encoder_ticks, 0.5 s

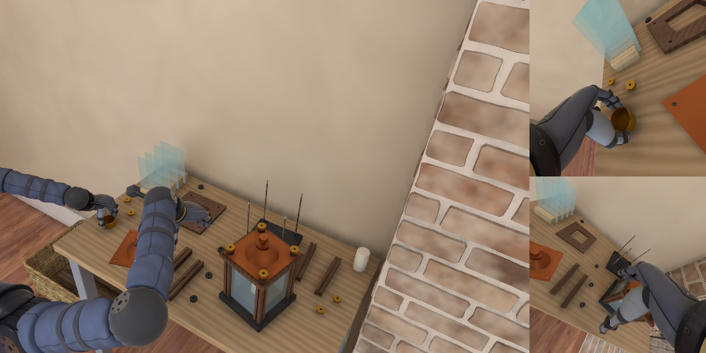R joints -8 125 23 118 101 -56 45, 478 -305 1141, 0 0 -100, 100 0 0, 96, tips 15 -12 123, 21 106 124, 4 106 125, -13 107 122, -28 104 102. L joints 81 36 -97 100 39 -76 90, 602 149 865, 5 1 -100, -97 -26 -5, 48, tips 15 -13 124, 24 -76 126, 6 -76 126, -10 -40 66, -22 -39 60. Torso joints 663. Base. Camera -188 -842 1994, 72 34 -61, 48 -87 7
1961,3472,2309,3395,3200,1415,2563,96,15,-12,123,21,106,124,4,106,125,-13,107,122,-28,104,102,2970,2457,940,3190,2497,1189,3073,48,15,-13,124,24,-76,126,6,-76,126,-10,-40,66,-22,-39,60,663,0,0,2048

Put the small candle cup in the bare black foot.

1962,3472,2309,3396,3200,1415,2563,96,15,-12,123,21,106,124,4,106,125,-13,107,122,-28,104,102,2981,2461,949,3198,2510,1177,3064,30,16,-34,121,23,-67,124,6,-66,122,-10,-40,61,-20,-39,55,663,0,0,2048
